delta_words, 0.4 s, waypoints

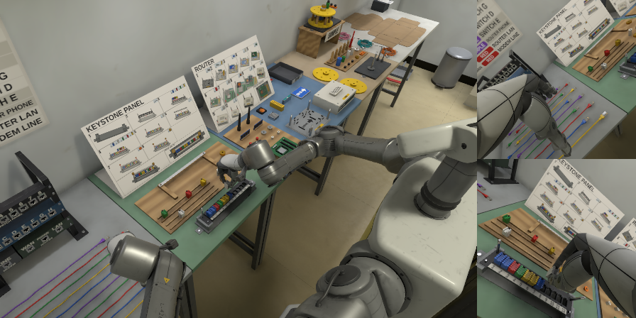R 0 888 767, -1 100 1, -78 -1 63, 6, tips 16 35 134, 17 65 136, 7 49 68, -12 47 60. L -234 803 407, 1 100 0, 62 0 -78, 104, tips 9 10 133, 25 -112 135, 6 -113 135, -11 -113 131. Base. Camera 995, 3 71 71, 100 -5 0

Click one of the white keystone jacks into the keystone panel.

R right 19 down 13 tipright 1 close 6t503533486i507468485m500499500r500499500 L right 0 tipaway 0t500500500i500500500m500500500 B500500500
